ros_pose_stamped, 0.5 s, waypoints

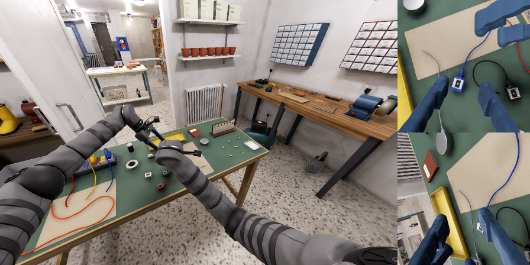R 616 -53 123, 73 -19 -65, -66 4 -75, 44. L 677 28 114, -2 -53 -85, -95 28 -15, 44. Camera 105 -21 594, 79 -20 -58, -25 -97 0
right_pose: {position: {x: 0.6158, y: -0.0529, z: 0.1230}, orientation: {x: -0.602, y: 0.681, z: -0.344, w: 0.235}}
right_gripper: {position: 0.0441}
left_pose: {position: {x: 0.6774, y: 0.0282, z: 0.1137}, orientation: {x: 0.560, y: -0.781, z: 0.218, w: 0.170}}
left_gripper: {position: 0.0439}

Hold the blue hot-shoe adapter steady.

right_pose: {position: {x: 0.6176, y: -0.0287, z: 0.0911}, orientation: {x: -0.552, y: 0.755, z: -0.290, w: 0.201}}
left_pose: {position: {x: 0.6977, y: 0.0176, z: 0.0853}, orientation: {x: 0.538, y: -0.802, z: 0.198, w: 0.170}}
